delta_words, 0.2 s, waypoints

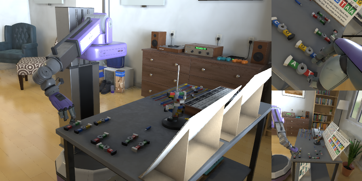R -295 480 1015, 6 99 9, 84 0 -54, 29, tips 15 25 121, 23 69 123, 7 70 123, -8 32 79, -18 32 70. Base. Camera 525, 1 31 95, 100 -3 0

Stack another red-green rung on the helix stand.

R down 11 away 2 close 5t500502500i500494499m500497500r500500500l500500501 B500500500
